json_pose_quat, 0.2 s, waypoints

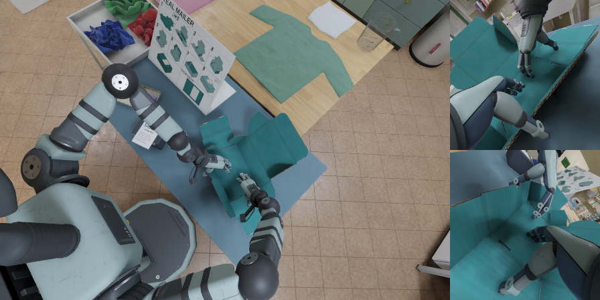R 507 -131 868, -7 3 -100, 27 96 1, 81, tips 12 -18 99, 18 93 101, 1 99 98, -11 99 97. L 463 -10 894, -10 -18 -98, -91 42 2, 81, tips 13 13 102, 18 -89 104, 4 -90 105, -11 -90 102. Base. Camera 310 -179 1814, 25 23 -94, 79 -61 6
{"right": {"position": [0.507, -0.131, 0.868], "rotation": [0.038, -0.135, -0.990, -0.009], "gripper": 0.081, "thumb": [0.012, -0.018, 0.099], "index": [0.018, 0.093, 0.101], "middle": [0.001, 0.099, 0.098], "ring": [-0.011, 0.099, 0.097]}, "left": {"position": [0.463, -0.010, 0.894], "rotation": [0.091, 0.538, -0.836, 0.048], "gripper": 0.081, "thumb": [0.013, 0.013, 0.102], "index": [0.018, -0.089, 0.104], "middle": [0.004, -0.090, 0.105], "ring": [-0.011, -0.090, 0.102]}, "base": [0.000, 0.000, 0.000]}

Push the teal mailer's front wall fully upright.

{"right": {"position": [0.502, -0.133, 0.850], "rotation": [0.053, -0.132, -0.990, 0.001], "thumb": [0.012, -0.010, 0.102], "index": [0.018, 0.092, 0.101], "middle": [0.003, 0.095, 0.101], "ring": [-0.010, 0.099, 0.097]}, "left": {"position": [0.478, -0.015, 0.894], "rotation": [0.108, 0.537, -0.836, 0.021], "gripper": 0.077, "thumb": [0.012, 0.011, 0.103]}, "base": [0.000, 0.000, -0.001]}
